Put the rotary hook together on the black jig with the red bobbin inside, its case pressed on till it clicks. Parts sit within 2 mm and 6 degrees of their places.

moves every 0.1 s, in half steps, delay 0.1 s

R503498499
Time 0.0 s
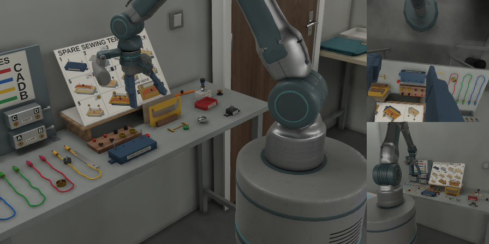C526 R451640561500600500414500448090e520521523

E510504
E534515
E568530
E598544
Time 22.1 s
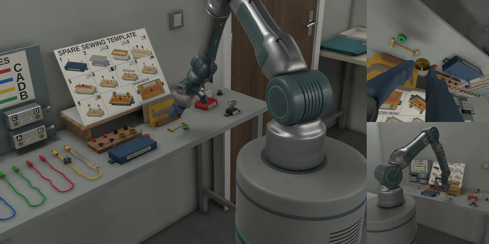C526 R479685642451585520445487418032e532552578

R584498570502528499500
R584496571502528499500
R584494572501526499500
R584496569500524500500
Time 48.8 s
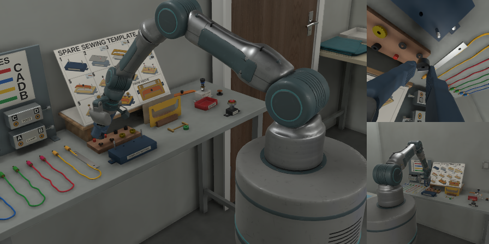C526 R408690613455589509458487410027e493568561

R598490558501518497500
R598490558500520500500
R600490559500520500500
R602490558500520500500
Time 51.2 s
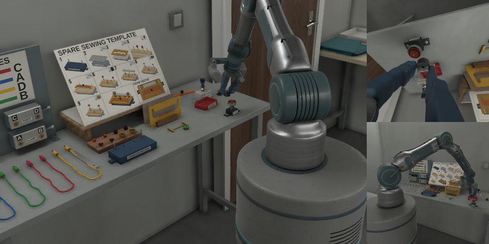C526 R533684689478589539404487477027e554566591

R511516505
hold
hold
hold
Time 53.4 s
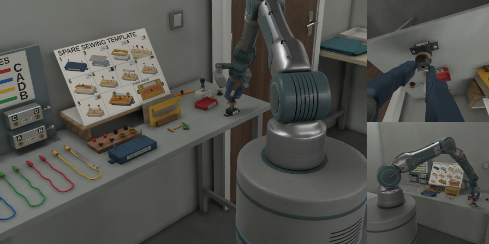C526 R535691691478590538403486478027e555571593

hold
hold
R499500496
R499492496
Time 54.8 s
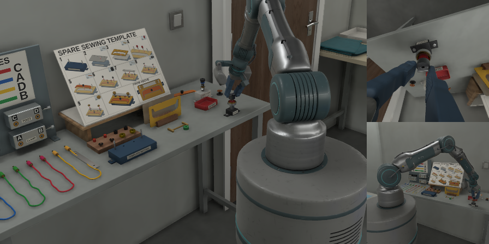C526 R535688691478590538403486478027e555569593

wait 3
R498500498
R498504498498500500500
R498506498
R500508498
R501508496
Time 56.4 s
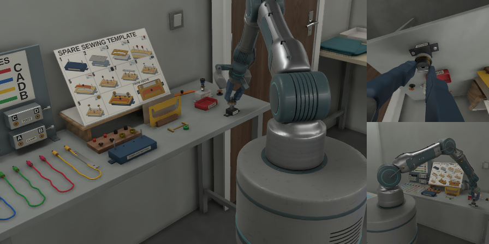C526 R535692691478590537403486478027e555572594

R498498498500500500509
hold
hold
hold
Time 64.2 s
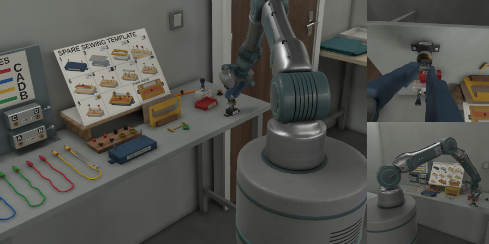C526 R535690690469589533413488452020e558572594

R499504497
hold
R498498495500500500510
R498498495500500500509
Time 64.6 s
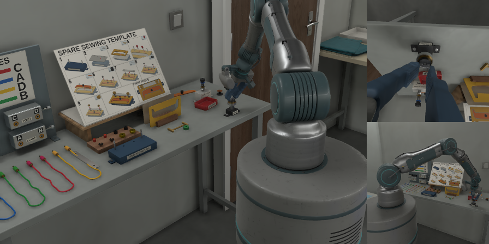C526 R535691690469589534413488452020e558572594

hold
hold
R499496497
R499484497
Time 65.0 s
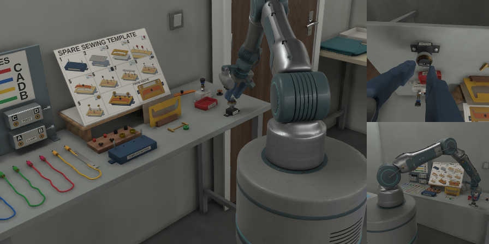C526 R534691689469589533413488452029e558572594

R502470496500500500521
R503462495
R505460491
R507450488
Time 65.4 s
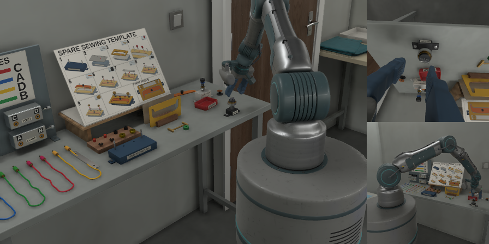C526 R535684689469589533413488452050e558567592

R510436485
R514430483
R514432483
R510446485
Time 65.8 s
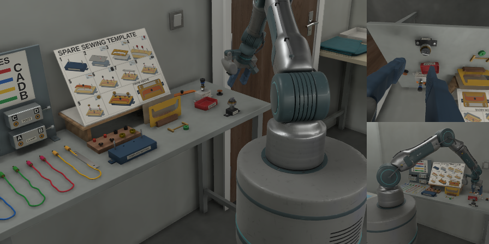C526 R538671686469589534413488452050e560557587

R506464489
R502482492
R500492496
hold
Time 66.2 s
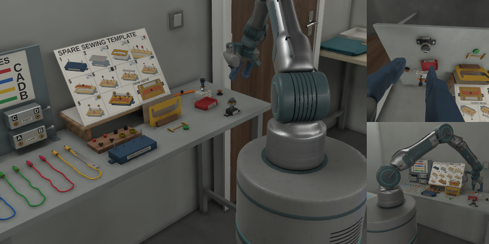C526 R539666685469589533413488452050e561554585

hold
hold
hold
hold
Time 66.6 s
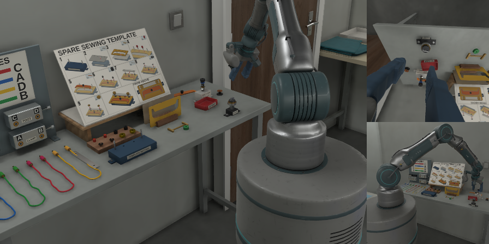C526 R539666685469589533413488452050e561554585

hold
hold
hold
hold
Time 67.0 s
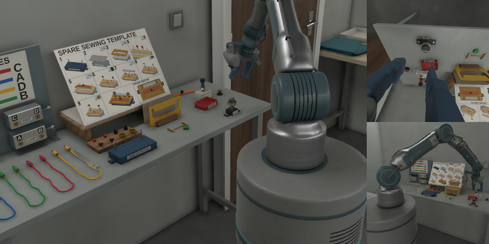C526 R539666685469589533413488452050e561554585

done
